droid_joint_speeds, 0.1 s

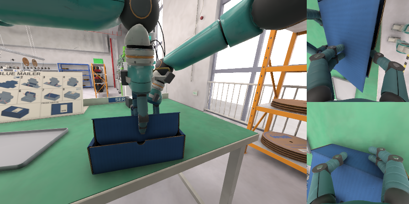R joints 105 34 -105 55 137 -57 105, 602 -29 54, -3 40 -91, 19 -90 -40, 51, tips 0 -35 145, 12 33 147, -12 34 146. L joints 100 32 -73 99 77 -89 90, 469 -22 120, 22 1 -97, -97 -5 -22, 59, tips 0 37 145, 12 -39 147, -12 -40 147. Torso joints 460. Base. Head -9 14. Camera 199 -15 237, 96 -15 -24, -16 -99 0

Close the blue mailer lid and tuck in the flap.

[0.00, 0.00, 0.00, -0.01, 0.00, 0.00, 0.00, 0.59, 0.000, 0.000, 0.000, 0.000, 0.000, 0.000, 0.000, 0.000, 0.000, -0.02, 0.03, -0.04, 0.20, -0.18, 0.03, 0.18, 0.65, 0.000, 0.000, 0.000, 0.000, 0.015, 0.011, 0.000, 0.000, 0.000, 0.000, 0.000, 0.000, 0.00, 0.00, 0.00]
